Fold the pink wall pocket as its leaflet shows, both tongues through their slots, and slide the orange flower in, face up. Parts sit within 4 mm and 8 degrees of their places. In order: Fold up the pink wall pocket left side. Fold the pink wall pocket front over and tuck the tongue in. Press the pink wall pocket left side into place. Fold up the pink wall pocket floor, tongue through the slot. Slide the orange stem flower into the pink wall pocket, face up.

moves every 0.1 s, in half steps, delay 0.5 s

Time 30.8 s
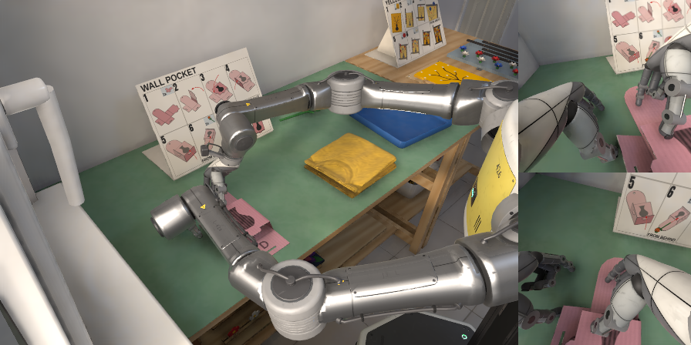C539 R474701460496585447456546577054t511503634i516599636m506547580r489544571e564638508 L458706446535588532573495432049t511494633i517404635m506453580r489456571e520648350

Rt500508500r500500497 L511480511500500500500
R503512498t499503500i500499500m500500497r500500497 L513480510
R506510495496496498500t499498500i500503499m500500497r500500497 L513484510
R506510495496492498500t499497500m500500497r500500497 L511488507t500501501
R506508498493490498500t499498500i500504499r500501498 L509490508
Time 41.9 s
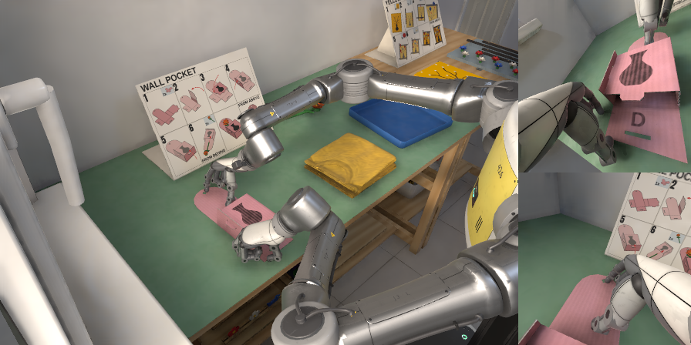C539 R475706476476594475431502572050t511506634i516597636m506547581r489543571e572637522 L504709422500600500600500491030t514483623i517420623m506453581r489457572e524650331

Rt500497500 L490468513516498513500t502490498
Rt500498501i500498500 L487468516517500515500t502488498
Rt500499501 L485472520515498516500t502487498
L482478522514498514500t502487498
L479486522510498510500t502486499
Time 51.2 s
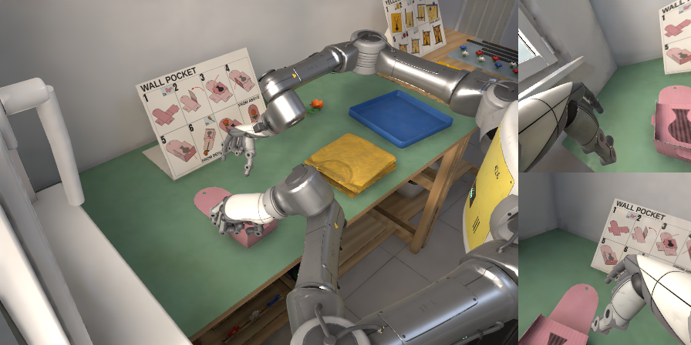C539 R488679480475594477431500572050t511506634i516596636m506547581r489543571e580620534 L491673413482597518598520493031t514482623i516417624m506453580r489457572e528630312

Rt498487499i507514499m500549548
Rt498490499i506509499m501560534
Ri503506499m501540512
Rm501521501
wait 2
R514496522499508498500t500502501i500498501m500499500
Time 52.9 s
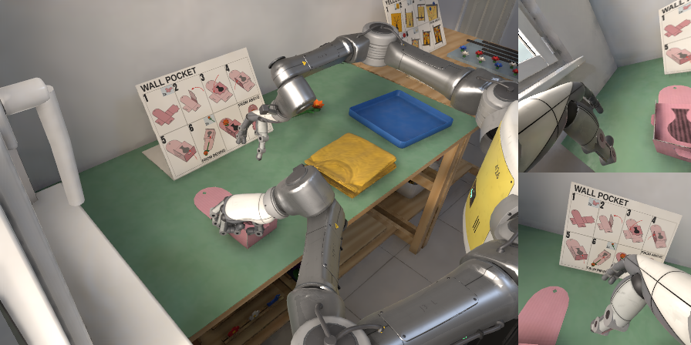C539 R499678500474595480454506588078t511505634i526600636m507599635r489543571e589617542 L491674413482597518598520493031t514482623i516417624m506453580r489457572e528630312

R557492595495538491500t500501500i500499500m500499500r500501500
R557492595495538491500t500501500m500499500
R557492595495540491500t500498500i500498500m500501500r500500501
R557494595495538491500
R557496595495538491500
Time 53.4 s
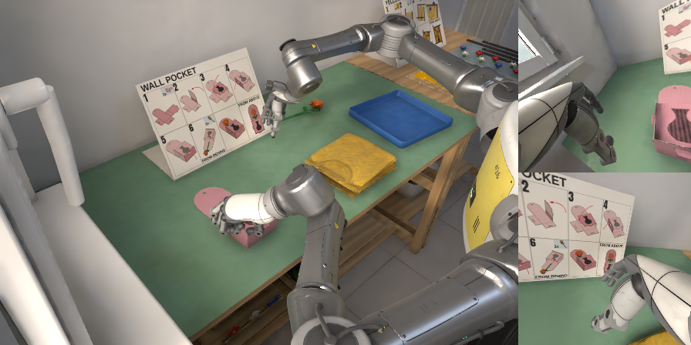C539 R514676524475596484486513598070t512509634i526596635m507593635r489543571e603614551 L491674413482597518598520493031t514482623i516417624m506453580r489457572e528631312

R556496594495538491500
R557496595497538490500
R556496594497538490500 L502498499
R556496594495538491500
R556498594495538491500
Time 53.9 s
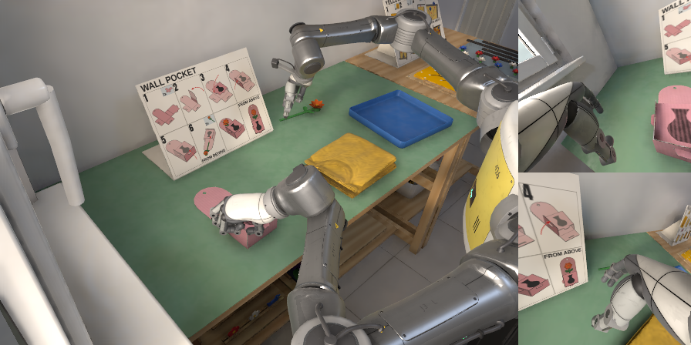C539 R528675549477597488521517596067t512510634i525593635m507593635r489544571e615613556 L491674413482597518598520493031t514482623i516417624m506453580r489457572e528631312

R557498595497538492500
R556502594497538492500
R556504594497538492500
R555510589498538491500
R550518583498534491500
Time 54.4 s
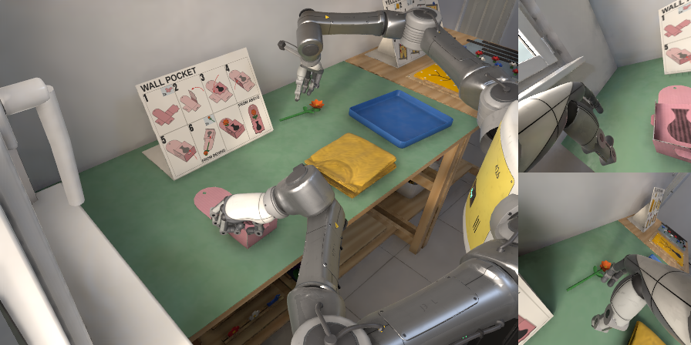C539 R543674574481598490553519583067t512510634i526592635m507593635r489544572e624612559 L491673413482597518598520493031t514482623i516417624m506453580r489457572e528630313

R538538562498526494500
R524556537500516497500
R511558514502508499500
R504546502
R500524497
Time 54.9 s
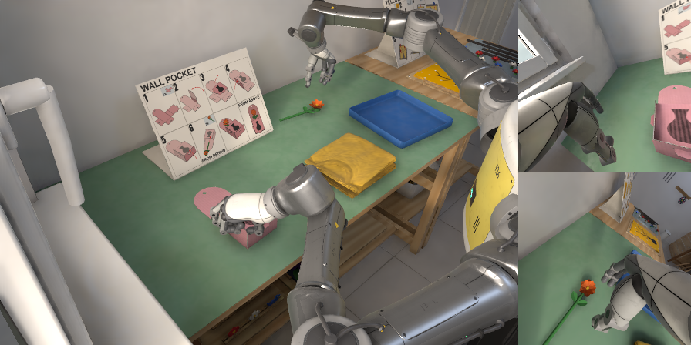C539 R557676598485599491579517559067t512510634i526592635m507593635r489544572e626614560 L491673414482597518598520493031t514482623i516417624m506453580r489457572e528630313

hold
hold
R502496496
R502500496
R502512499500498500500
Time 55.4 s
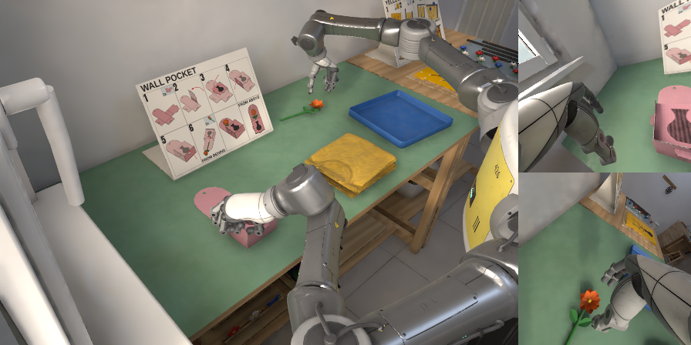C539 R561689605487599492585516550067t512510634i526592635m507593635r489544572e624620560 L491673414482597518598520493031t514482623i516417624m506453580r489457572e528630313

R500528500
R500542500500498500500
R500550500
R500548497501498502500
R500542497
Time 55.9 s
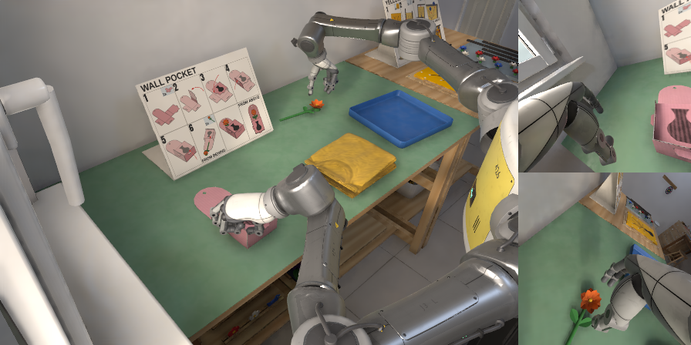C539 R561690605487599492585516551067t512510634i526592635m507593635r489544572e624621560 L491673414482597518598520493031t514482623i516417624m506453580r489457572e528630313

R502530499
R502520499
R502510496
hold
Rt501503500i500497500m500497500
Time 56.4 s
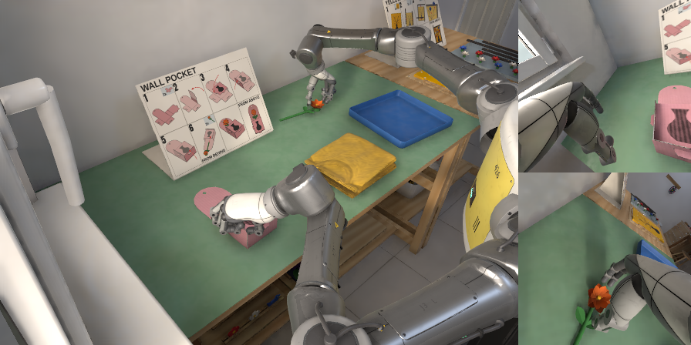C539 R561701606487599492584516552067t512510634i526592635m507593635r489544572e622626560 L491674414482597518598520493031t514482623i516417624m506453580r489457572e528630313

R500500497t501506500i500493500m500493500
Rt502509500i500490500m500490500
Rt502510500i500488500m500489500
Rt502510500i500489500m500490500
R500498497500500500500t501509500i500495500m500495500
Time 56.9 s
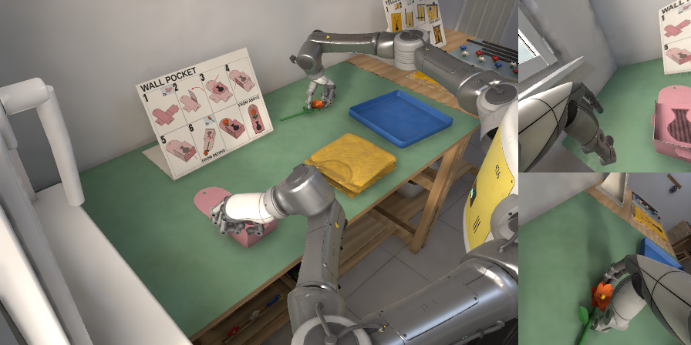C539 R561705606487599492584515552067t512510634i526592635m507592635r489544572e621628559 L491673413482597518598520493031t514482623i516417624m506453580r489457572e528630313

Rt500497500i499500500m500495500
Rt500502499i499498499m500499499r500500499
Rt500505499i499496499m500499499r500500497
Ri500497500m500501500
R503488498t500506499i500497500m500499500r500500497
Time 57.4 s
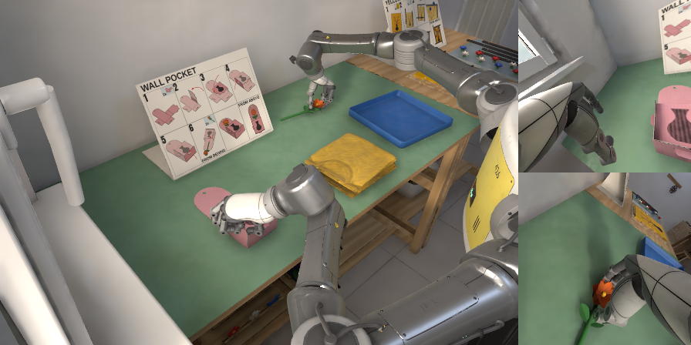C539 R561705606487599492584516552041t514521634i526579636m507578635r489544572e621629559 L491674414482597518598520493031t514482623i516417624m506453580r489457572e528631313

R503474498t500506499m500498500r500500497
R500454497t500505499i500496499r500500497
R500440497t500505500r500501497
R502436499
R503446498
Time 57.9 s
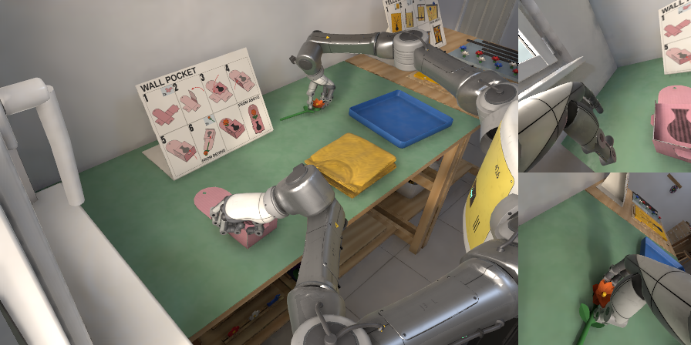C539 R561705606487599492584516552040t514522634i526579635m507577635r489544569e621629559 L491673414482597518598520493031t514482623i516417624m506453580r489457572e528630313

R502464496
hold
hold
hold
hold
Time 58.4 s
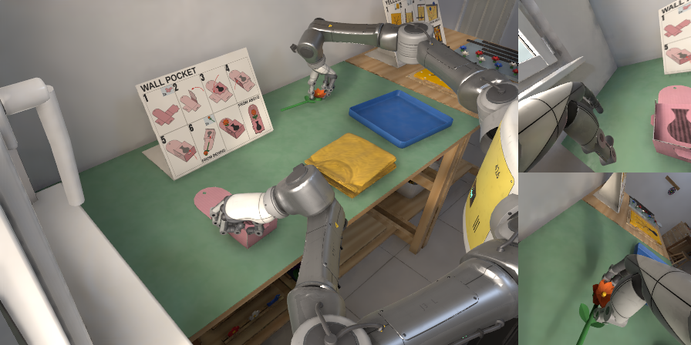C539 R561693606487599492584516552039t514522634i526578635m507576635r489545564e623623560 L491673413482597518598520493031t514482623i516417624m506453580r489457572e528630313

hold
R499496496t500506499i499498500m500498499r500500499
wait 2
R503496498
Rt500505499i500496500
R501496494500498500500
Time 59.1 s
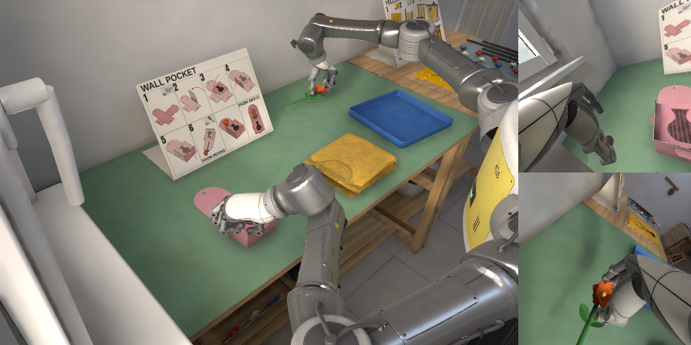C539 R561691606487599492584515552039t514522634i526578635m507576635r489545564e623621560 L491673414482597518598520493031t514482623i516417624m506453580r489457572e528630313

R490494475500494500500t500505499
R479490453500488500500t500506499i500497500
R466486425500482500500t500506499
R457484407500478500500t500506499
R451484399500474500500t500505499
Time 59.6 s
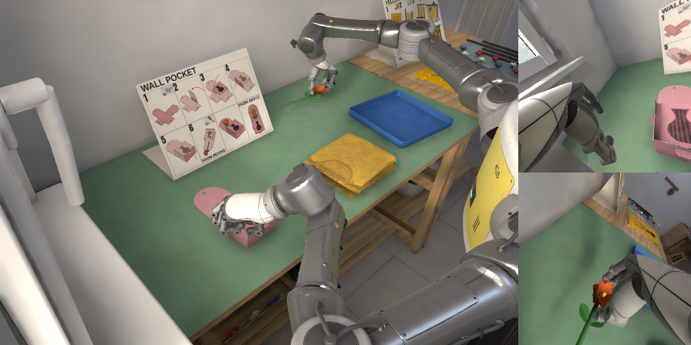C539 R561690605487599492584515552039t514522634i526578635m507576635r489545563e623621560 L491673414482597518598520493031t514482623i516417624m506453580r489457572e528630313

R450484397500474500500t500505499
R451484399499474498500t500506499
R451486399497474500500t500506499m500499500
R448488398497474500500t500506499
R445488401498474501500t500506499
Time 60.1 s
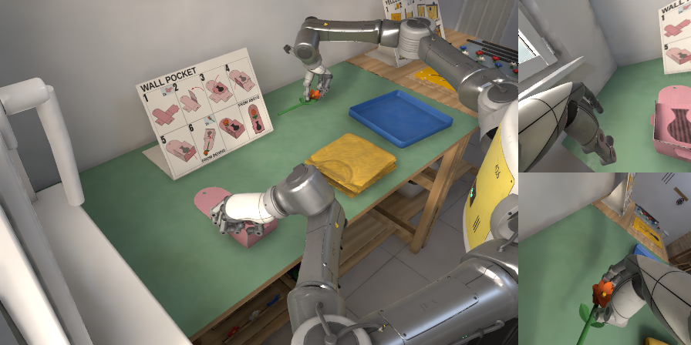C539 R553688589488599491576515564039t514522634i526578636m507576635r489545563e623619560 L491673413482597518598520493031t514482623i516417624m506453580r489457572e528630313

R442490403500474500500t500505499
R437494407500474500500t500505499
R433498408499474498500t500505499
R431500412498474501500t500506500
R428502414498474501500t500506500
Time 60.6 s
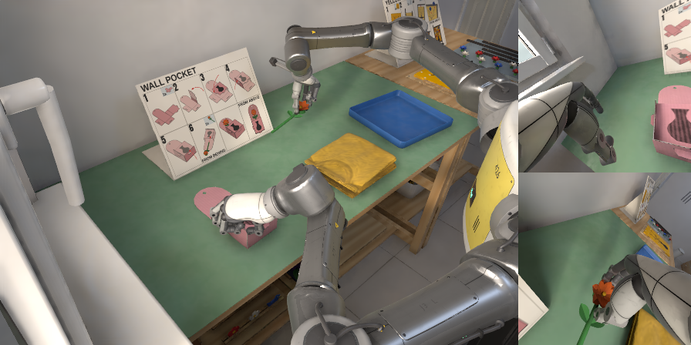C539 R539685564491599488559515579039t514522634i526578636m507576635r489545563e615618557 L491673413482597518598520493031t514482623i516417624m506453580r489457572e528630313

R424504417498474501500t500506499
R421506419500474500500t500506499
R419508423501474502500t500505499
R418510425501474502500
R418512427500474503500
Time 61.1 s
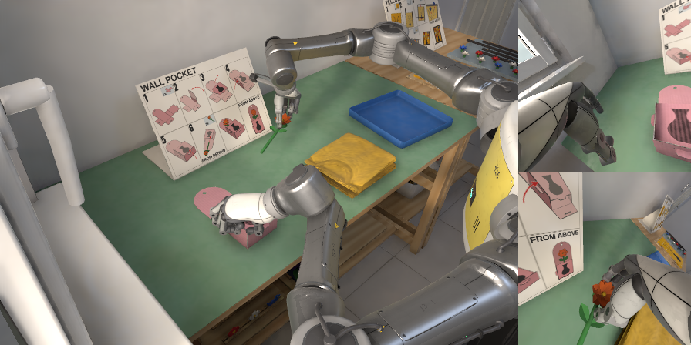C539 R522685541494599486539515591039t514522634i526578636m507576635r489545563e599619549 L491674413482597518598520493031t514482623i516417624m506453580r489457572e528630313

R418510427500476503500t500506499
R422510429500476503500t500506499
R433508438500478503500t500505499i499496499
R451508454500484503500
R474502477
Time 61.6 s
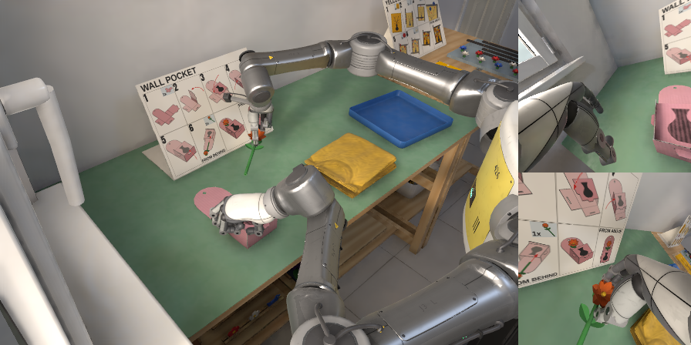C539 R501687521498599485518515597039t514522634i526578636m507576635r489545563e581622534 L491674413482597518598520493031t514482623i516417624m506453580r489457572e528630313

hold
R501498502501500502500
R504500502501498502500t500506500i500498500
R503498500t500505500
Rt500506500
